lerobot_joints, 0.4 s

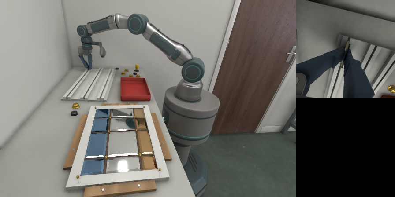R joints 27 54 53 -2 72 -112, 676 -336 35, 0 -3 -100, -100 7 0, 4. Torso joints 44. Base. Camera 440 808 405, -17 -86 -48, -99 15 8
{"j1.pos": 26.9, "j2.pos": 53.9, "j3.pos": 53.2, "j4.pos": -1.9, "j5.pos": 72.1, "j6.pos": -112.1, "grip.pos": 4, "t1.pos": 44.2, "forward.pos": 0.0, "left.pos": 0.0, "turn_left.pos": 0.0}

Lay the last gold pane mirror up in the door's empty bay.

{"j1.pos": 26.9, "j2.pos": 53.6, "j3.pos": 52.7, "j4.pos": -1.8, "j5.pos": 72.8, "j6.pos": -112.2, "grip.pos": 0, "t1.pos": 44.2, "forward.pos": 0.1, "left.pos": 0.0, "turn_left.pos": 0.0}
